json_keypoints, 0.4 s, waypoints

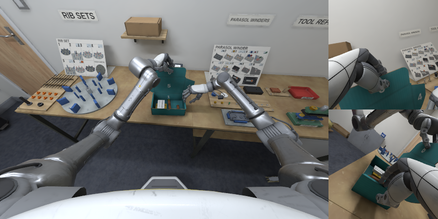R 632 -161 78, 3 36 -93, 6 93 36, 28, tips 15 28 134, 25 73 135, 6 73 136, -11 74 131. L 715 -46 264, 31 -58 -76, -85 19 -49, 3, tips 17 -39 134, 25 -60 136, 6 -56 134, -11 -54 132. Base. Head 0 52. Camera 129 -1 621, 62 0 -79, 0 -100 0
{"right": {"points": [628.6, -203.6, 190.4, 630.5, -183.2, 69.7, 633.2, -138.3, 87.0], "thumb": [14.9, 28.3, 133.7], "index": [24.9, 73.0, 135.0], "middle": [6.5, 72.6, 135.6], "ring": [-11.4, 73.7, 131.3]}, "left": {"points": [677.2, 23.4, 355.0, 704.9, -43.5, 258.7, 724.2, -47.8, 269.9], "thumb": [16.6, -39.2, 134.5], "index": [24.6, -59.9, 135.7], "middle": [6.2, -56.3, 134.2], "ring": [-11.3, -54.1, 131.6]}, "base": [0.0, 0.0, 0.000], "head": [0.001, 0.900]}

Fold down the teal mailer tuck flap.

{"right": {"points": [629.4, -202.5, 184.7, 630.5, -183.7, 63.7, 633.5, -138.3, 80.6], "thumb": [14.4, 28.2, 133.7], "index": [24.9, 72.8, 134.9], "middle": [5.7, 72.5, 136.6], "ring": [-11.4, 74.4, 131.3]}, "left": {"points": [660.0, 23.8, 346.5, 701.8, -43.9, 256.2, 717.3, -47.6, 268.3], "thumb": [18.6, -61.2, 125.5], "index": [22.7, -44.9, 129.6], "middle": [6.3, -51.4, 132.0], "ring": [-11.3, -53.5, 131.5]}}
